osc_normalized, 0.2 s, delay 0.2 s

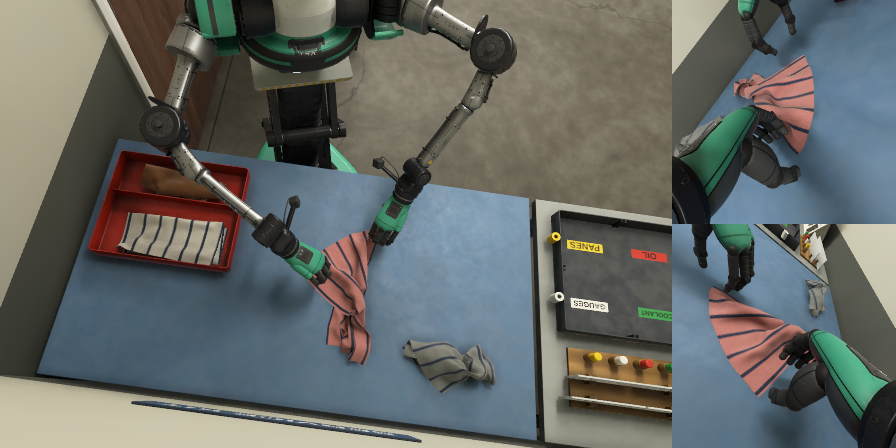R 575 -69 900, 0 0 -100, 56 83 0, 46, tips 15 16 124, 21 77 125, 4 77 126, -13 78 122, -28 80 109. L 484 151 858, 1 0 -100, -73 68 -1, 52, tips 15 -13 124, 21 -80 125, 4 -80 125, -13 -81 122, -27 -82 109. Base. Camera 896 -146 2083, -34 13 -93, 19 98 7

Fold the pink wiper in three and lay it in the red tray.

[-0.021, -0.034, -0.087, 0.001, 0.001, 0.109, -0.07, 0.000, 0.000, 0.000, 0.000, 0.006, 0.000, 0.000, 0.011, 0.000, 0.000, 0.006, 0.000, 0.000, 0.007, 0.000, 0.000, 0.000, 0.000, 0.000, 0.000, 0.000, -0.08, 0.000, 0.000, 0.000, 0.000, 0.000, 0.000, 0.000, 0.000, 0.000, 0.000, 0.000, 0.000, 0.000, 0.000, 0.000, 0.000, 0.000, 0.000]
